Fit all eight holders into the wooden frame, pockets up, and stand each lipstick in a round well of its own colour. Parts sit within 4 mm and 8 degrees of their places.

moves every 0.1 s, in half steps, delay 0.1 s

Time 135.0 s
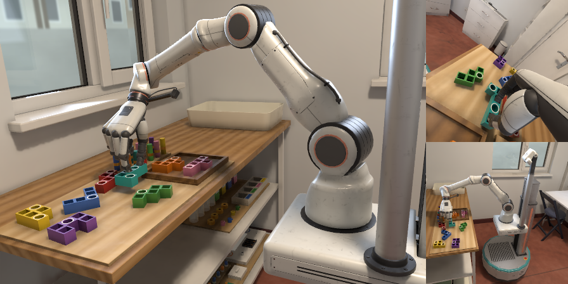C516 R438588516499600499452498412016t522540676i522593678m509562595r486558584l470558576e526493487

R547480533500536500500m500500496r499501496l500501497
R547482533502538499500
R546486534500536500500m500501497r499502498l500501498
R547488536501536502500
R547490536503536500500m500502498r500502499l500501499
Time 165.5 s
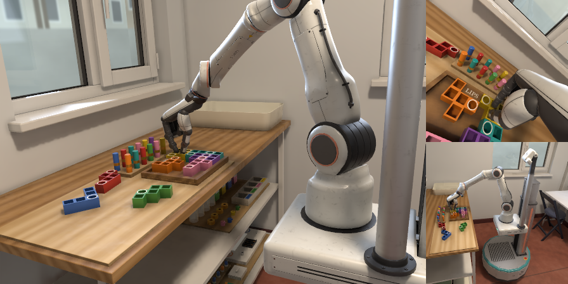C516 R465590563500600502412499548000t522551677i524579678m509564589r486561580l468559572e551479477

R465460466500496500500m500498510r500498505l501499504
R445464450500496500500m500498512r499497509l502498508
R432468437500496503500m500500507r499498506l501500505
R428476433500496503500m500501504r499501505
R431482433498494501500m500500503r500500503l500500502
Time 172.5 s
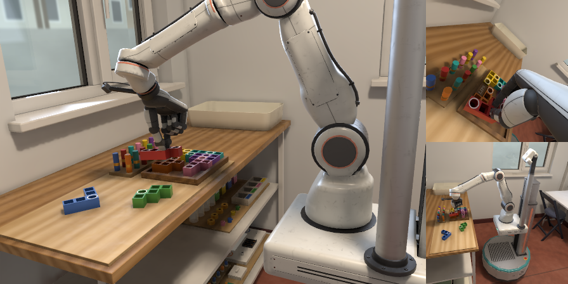C516 R460582527505600494544503590000t522554676i523577678m509564589r486561580l469559572e537480464

R510516502500508497500
Rt502511496
hold
R502498499
hold
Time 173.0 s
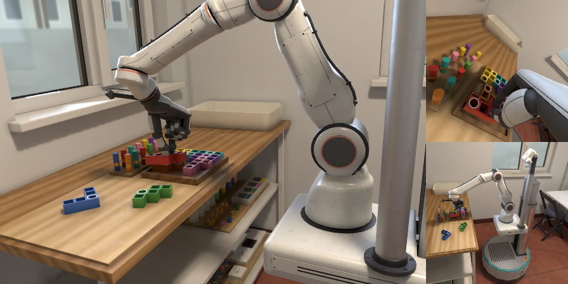C516 R461585528506600494549502587000t522554676i523577678m509564589r486561580l469559572e535481465

hold
R504502499498500501500
R506506500498498504500
R506510500
R503512500
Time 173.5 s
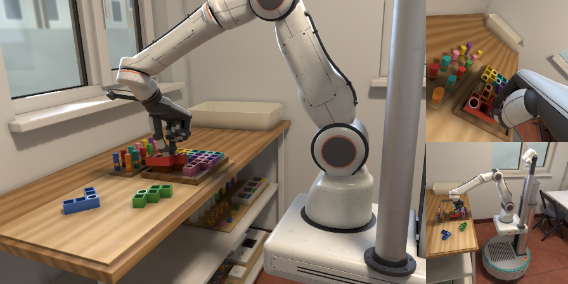C516 R462586527504600493548504588000t522554676i523577678m509564589r486561580l469559572e536481465

R500510500
R496504501
R497502500
R502506499501498502500
R507508496512498505500
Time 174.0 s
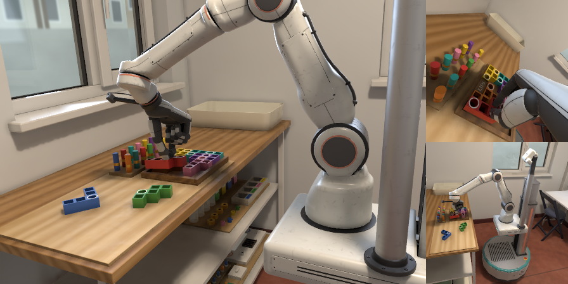C516 R461589527504600494548503588000t522554676i523577678m509564589r486561580l469559572e535481465

R512508495521500508500
R510508496517500507500
R504510499
R503512500
R501514502
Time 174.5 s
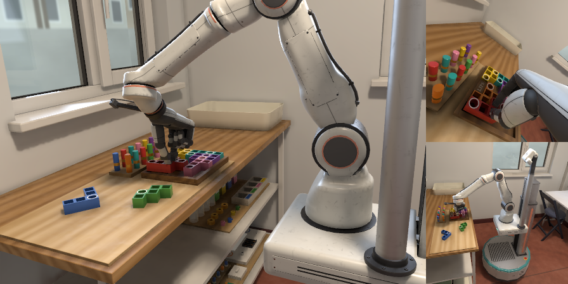C516 R462592527500600504547496588000t522554676i523577678m509564589r486561580l469559572e537480463

R503510500
hold
hold
hold
R499502498500504500500t501506498i501495498
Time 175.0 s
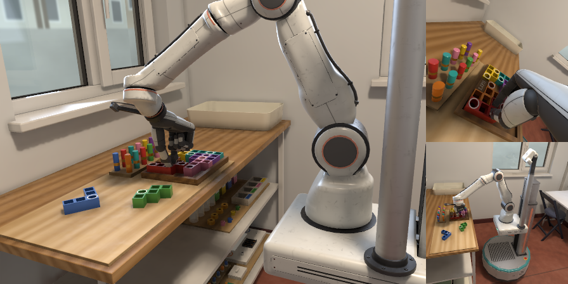C516 R462594527500600504547496588000t522554676i523577678m509564589r486561580l469559572e536481463

R497506497t499500500i500499500
R499506498500502500500t500499500i500501500
Rt500498500i500502500
hold
R501498502
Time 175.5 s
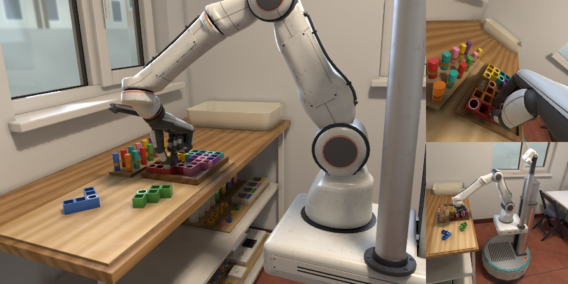C516 R462595527501600504549496587000t521552676i524578678m509564589r486561580l469559572e535481464

R501496502
R501494502i499502500
R503492500t501499500
R503488500
R503476500t501499500
R497466497
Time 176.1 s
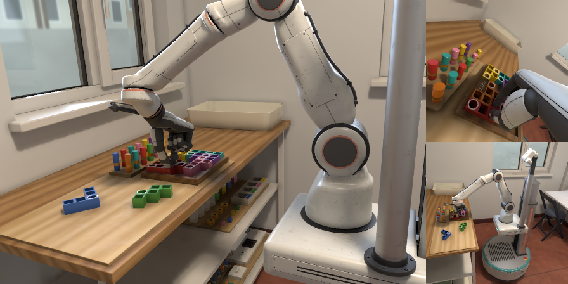C516 R462593527500600504549496587000t522551676i523580677m509564589r486561580l469559572e536481463

R481464485500492500500t499500500i500502500m500500503r500500504l499499502
R462470469500480500500t499500501i500502501m499498517r501496514l500496513
R446480457500472500500t499500500i500499500m499498516l501497512
R438488450499468498500t500504499i500494499m500499508r500498506l502499506
R434494449499464498500t500501500i500499500m500500503r499499502l501500502
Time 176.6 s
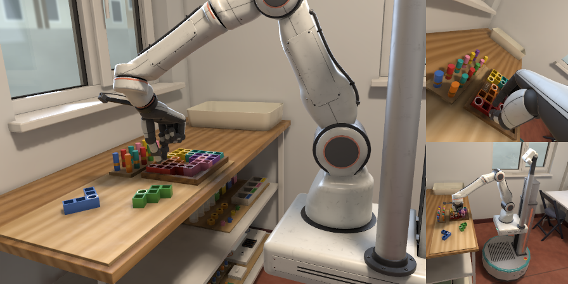C516 R452585520500600505535496594000t521551676i523580678m509562604r487557593l469555584e536480460

R431496446498464501500t500504499i500497499m500500499r499500499l501500499
R434500446498464501500t500497501i500503501m500500502r500500502l500500502
R433500447498464501500t500499501i500503501r500500501
R433502447497464503500
R433502447497464503500
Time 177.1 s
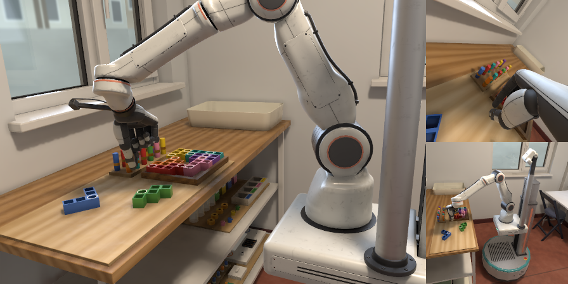C516 R433585506500600504501496600000t521552676i523580678m509562605r486557593l470556585e531482457

R434504449498464501500
R434504449498466501500
R438510450497468503500
R445514455498470504500
R458520467498476504500
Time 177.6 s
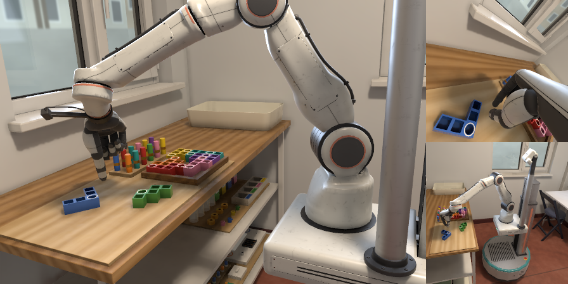C516 R415587492500600503470497595000t521552677i523581678m509562605r486557594l470556585e525485454

R474524480498484504500
R491516492
hold
R503498500
hold
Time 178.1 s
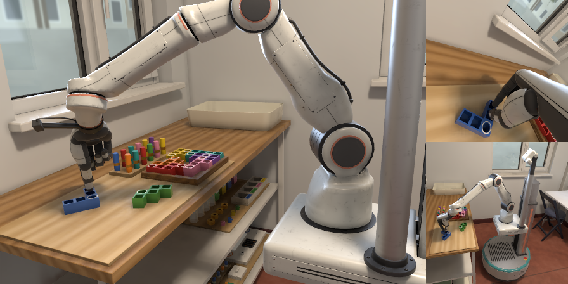C516 R410591488498600503460497592000t521552677i523581678m509562605r486557594l470556585e523486454

R501500502
R501512502
R501524502
R504524502
R504518502
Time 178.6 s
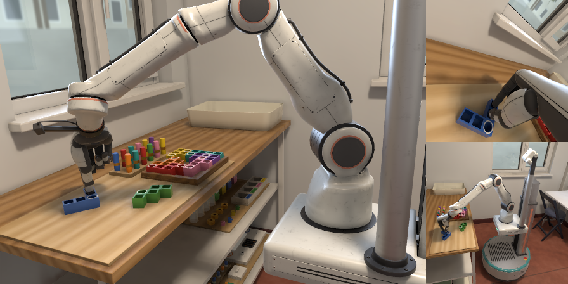C516 R409595488498600503460497592000t521552677i523581678m509562605r486557594l470556585e521487454

hold
Rt500499500
R503502500t500499500i500497500
Ri500495500
Ri500494500
Rt500501500i500498499
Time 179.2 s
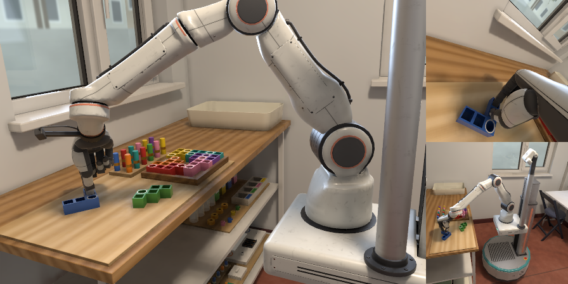C516 R410597488498600503461497592000t521553676i523578679m509562605r486557594l470556585e521488454

Rt500506498i501494497m500500498r500500498l501500498
Rt501511497i502490496m500499495r500500496l501500496
R503498500t501512496i502488495r500500496
R511486504500502500500i502488496m500500495r500500496l501501496
R522474510500506500500m500500495r500500496l501501496
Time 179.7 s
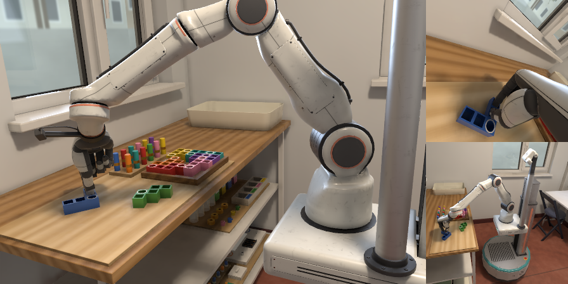C516 R410597488498600503461497592000t521554676i523577678m509561601r486557590l470556581e522487454

R543468521500514500500r500500496
R562472531500522500500m500500496r500501496l500501497
R580474539500528500500m500500496r500501496l500501497
R592476544502532499500
R597478548500532497500m500500496r499501496l500501497
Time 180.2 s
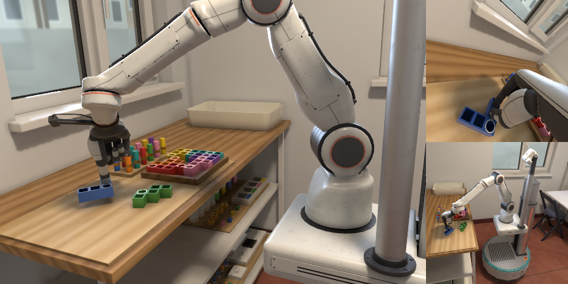C516 R425590495498600503478497598000t521554676i523577678m509562594r486558583l470558576e533481455

R599482549500534497500
R600484548500534497500m500501497r499502498l500501498
R600484548500534497500
R597484548502534496500m500502498r500502499l500501499
R597486548502536496500
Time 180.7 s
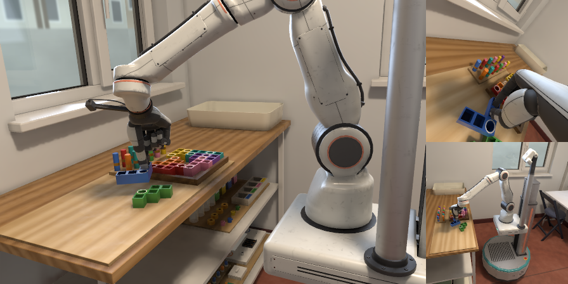C516 R452585508499600503509497600000t521554676i523577678m509563590r486559580l469559573e547476456

R602490549503536497500
R599492546503534497500
R595494545502532496500
R584500541500530497500
R565510531502522499500
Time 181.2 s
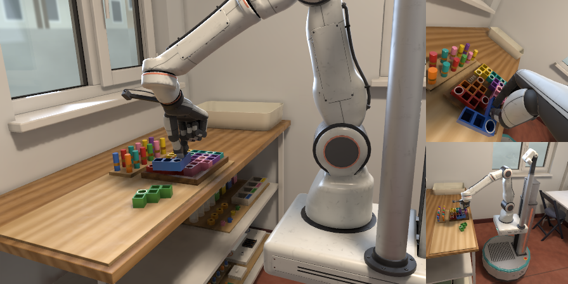C516 R478583520500600504539496592000t521554676i523577678m509564589r486560580l469560572e557474456

R543518521503514497500
R522514510502508496500
hold
hold
hold
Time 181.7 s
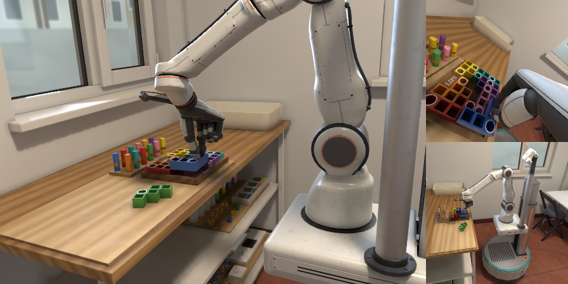C516 R485586524502600504548495588000t521554676i523577678m509564589r486560580l469560572e557474457

R503502500498500504500
R504504502494500508500
R504508502495500507500
R503510500
R500510503500502500500
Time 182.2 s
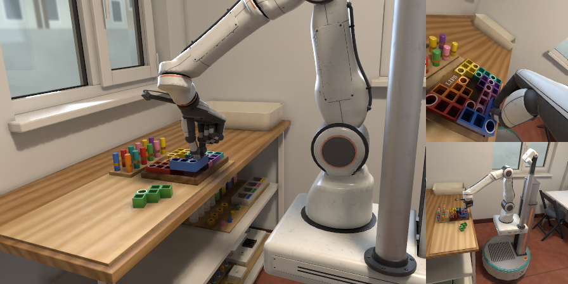C516 R486588524498600502548499588000t521554676i523577678m509564589r486560580l469560572e558474457

R498510507500504500500
R500510506
R501514502
R503516500
R503516500
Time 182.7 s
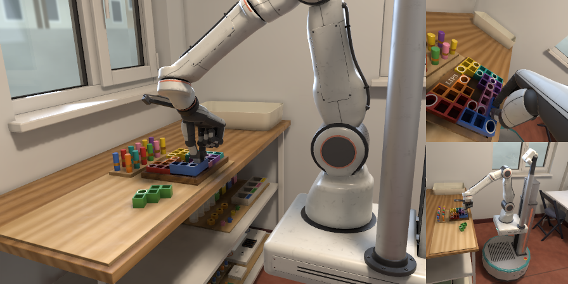C516 R485592525499600502550499587000t521554676i523577678m509564589r486560580l469560572e555475458

hold
hold
R500498500
hold
hold
